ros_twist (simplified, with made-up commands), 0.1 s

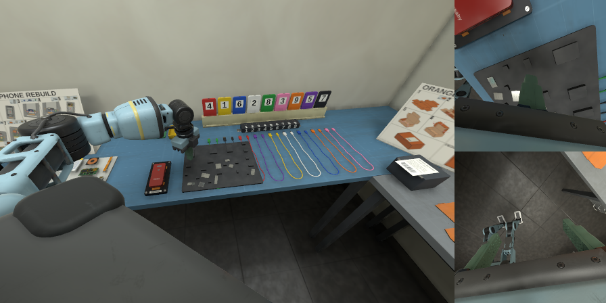R 335 -385 1141, 0 0 -100, 0 -100 0, 110. L 514 414 888, -1 0 -100, 100 3 -1, 0. Base. Head 29 43. Camera 155 39 1379, 64 35 -68, 48 -88 0

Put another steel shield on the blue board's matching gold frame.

right_twist: {linear: {x: 0.000, y: 0.000, z: 0.000}, angular: {x: 0.00, y: 0.00, z: 0.00}}
right_gripper: {position: 0.110}
left_twist: {linear: {x: 0.000, y: 0.000, z: 0.000}, angular: {x: 0.00, y: 0.00, z: 0.00}}
left_gripper: {position: 0.000}
cmd_vel: {linear: {x: 0.013, y: -0.058}, angular: {z: -0.06}}
head: {pan: 0.00, tilt: 0.00}
